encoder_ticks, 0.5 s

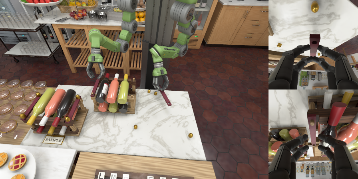R joints 4 -7 39 99 149 128 23, 556 -164 208, 49 22 -84, -42 91 0, 27, tips 18 -21 147, 18 21 147, -18 21 147, -18 -21 146. L joints -19 -45 41 118 106 119 108, 369 242 131, 40 44 -81, -74 67 0, 15, tips 18 17 145, 18 -14 145, -18 -5 143, -18 5 142. Torso joints 746. Base. Camera 1026 397 809, -60 -34 -73, -50 87 0
2089,1974,2495,3178,3748,3504,2313,27,18,-21,147,18,21,147,-18,21,147,-18,-21,146,1830,1534,2514,3393,3259,3401,3274,15,18,17,145,18,-14,145,-18,-5,143,-18,5,142,746,0,0,2048

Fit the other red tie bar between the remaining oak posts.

2090,1981,2480,3187,3748,3504,2312,27,18,-21,147,18,21,147,-18,22,147,-18,-21,147,1675,1571,2697,3307,3111,3580,3092,0,18,-13,128,18,27,118,-18,27,118,-18,-28,118,747,0,0,2048
